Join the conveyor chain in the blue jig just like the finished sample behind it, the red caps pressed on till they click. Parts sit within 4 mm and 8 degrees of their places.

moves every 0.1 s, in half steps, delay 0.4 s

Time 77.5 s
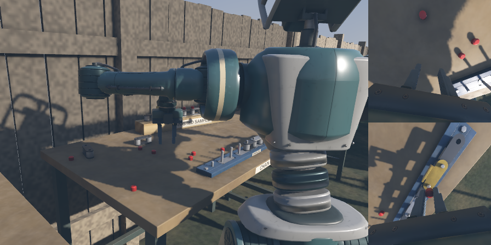C514 R601578561500600500600500506018e649517503 L478580492500600500599500517040e440517426

L385506504500504500500
L383508504500504502500
L384508502500504502500
L382508502500504500500
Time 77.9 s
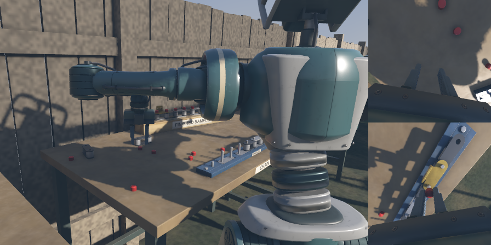C514 R601578561500600500600500507018e649517503 L455582492500600500599500514040e440516419

L384510502500504500500
L388512502500506502500
L389516504
Re502500500 L395520505500504502500e507506569
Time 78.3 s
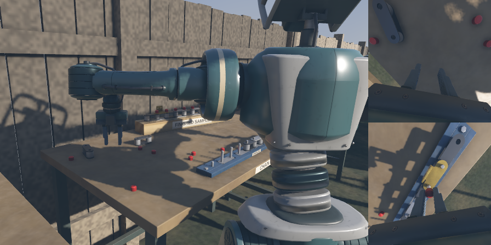C514 R601578561500600500600500507018e649517503 L429583492500600500599500511040e440516419

R500500500500502500500 L420526503500504500500
L446526504
R500500500500500500500 L474522502
R500500500
